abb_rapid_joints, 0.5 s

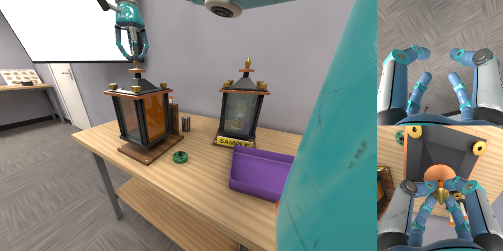R joints 91 53 -63 62 93 -106 51, 571 -314 1111, 0 0 -100, 93 -37 0, 15, tips 0 -13 122, 15 0 122, 0 15 123, -13 0 122. L joints 73 98 -43 139 -62 96 -91, 272 331 1095, 0 1 -100, -90 -44 -1, 41, tips 0 27 123, 27 0 123, 0 -27 123, -27 0 123. Torso joints 448. Base. Head -50 24. Camera 136 -70 1075, 59 -70 -41, -76 -65 0
T_ROB_R: MoveAbsJ [91.4,53.1,-63.3,62.4,93.0,-105.7,51.3], vmax, fine, tool0;
T_ROB_R: g_MoveTo 14.6;
T_ROB_R: Set_thumb [0.0,-13.4,122.5];
T_ROB_R: Set_index [14.9,0.0,122.5];
T_ROB_R: Set_middle [0.0,14.5,122.9];
T_ROB_R: Set_ring [-13.2,0.0,121.8];
T_ROB_L: MoveAbsJ [72.9,98.3,-43.1,139.1,-61.5,96.1,-91.0], vmax, fine, tool0;
T_ROB_L: g_MoveTo 40.6;
T_ROB_L: Set_thumb [0.0,26.7,122.8];
T_ROB_L: Set_index [27.2,0.0,123.0];
T_ROB_L: Set_middle [0.0,-27.3,123.1];
T_ROB_L: Set_ring [-27.3,0.0,123.2];
Set_torso [448.3];
Set_base [0.0,0.0,0.0];
Set_head [-49.8,24.2];

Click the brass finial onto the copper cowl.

T_ROB_R: MoveAbsJ [91.3,53.6,-65.2,63.2,94.1,-104.0,51.6], vmax, fine, tool0;
T_ROB_R: g_MoveTo 0.4;
T_ROB_R: Set_thumb [0.0,16.9,98.1];
T_ROB_R: Set_index [-26.1,0.0,82.5];
T_ROB_R: Set_middle [-1.0,-27.5,82.9];
T_ROB_R: Set_ring [24.8,0.0,86.3];
T_ROB_L: g_MoveTo 40.9;
T_ROB_L: Set_thumb [0.0,26.8,122.8];
T_ROB_L: Set_index [27.2,0.0,123.2];
T_ROB_L: Set_middle [0.0,-27.7,123.5];
T_ROB_L: Set_ring [-26.9,0.0,123.2];
Set_base [0.1,0.0,0.0];
